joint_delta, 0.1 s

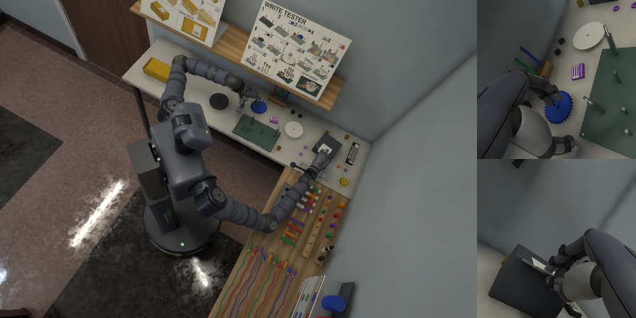R joints 48 30 -51 66 6 2 46, 774 -155 881, 71 35 -61, 55 26 79, 0, tips 15 42 124, 24 55 126, 6 55 125, -10 40 64, -21 39 58. L joints 68 63 -59 125 61 -80 48, 498 233 962, 0 0 -100, -99 17 0, 52, tips 15 -14 124, 24 -80 126, 6 -80 125, -10 -40 66, -21 -39 60. Torso joints 628. Base. Camera -108 -532 2324, 28 33 -90, 90 -43 12

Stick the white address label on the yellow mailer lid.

R500500499499500500500500t501511495i497491496m499493497r500500497l501500497 L500499500500500499500499t500500500i500500500m500500500r500500500l500500500 B500500500
